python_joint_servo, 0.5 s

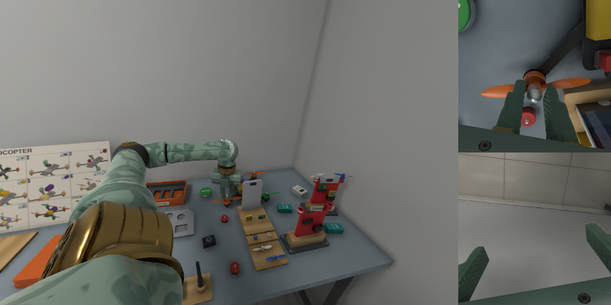R joints 148 81 -133 125 -117 107 -173, 398 -380 137, 0 0 -100, 0 100 0, 110. L joints -29 85 37 109 118 -104 -82, 394 504 62, 0 0 -100, 76 -65 0, 22. Torso joints 236. Base. Head 60 26. Camera 157 79 501, 45 78 -44, 86 -50 0
right.servo_j([2.591, 1.408, -2.328, 2.174, -2.050, 1.866, -3.020])
right.gripper.move(0.110)
left.servo_j([-0.511, 1.488, 0.639, 1.894, 2.054, -1.816, -1.437])
left.gripper.move(0.022)
torso.move(0.236)
base.move(0.000, 0.000, 0.000)
head.move(1.044, 0.458)

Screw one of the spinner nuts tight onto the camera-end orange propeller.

left.servo_j([-0.524, 1.484, 0.653, 1.898, 2.051, -1.816, -0.344])
head.move(1.043, 0.458)
